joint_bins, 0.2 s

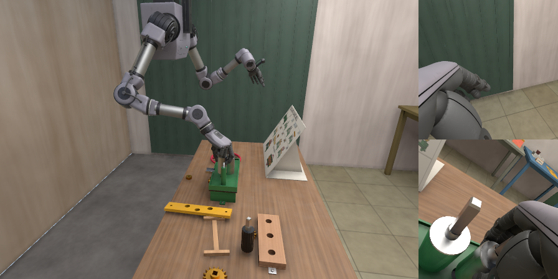R joints -28 29 110 6 -46 33, 342 -422 959, 1 0 -100, 97 -24 1, 31, tips 15 23 124, 22 69 126, 5 69 125, -12 43 56, -28 40 51. L joints 14 17 118 152 103 -91, 525 368 1171, 49 11 -86, 6 -99 -9, 96, tips 15 12 123, 26 -105 124, 5 -106 125, -16 -106 122, -40 -102 103. Torso joints 673. Base. Camera 442 -1392 1429, -15 92 -36, 99 16 0

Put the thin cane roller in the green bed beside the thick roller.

127 127 127 129 135 122 42 128 128 128 128 128 128 128 128 128 128 128 128 128 128 128 128 128 128 128 128 128 255 128 128 128 128 128 128 128 128 128 128 128 128 128 128 128 128 128 128 128
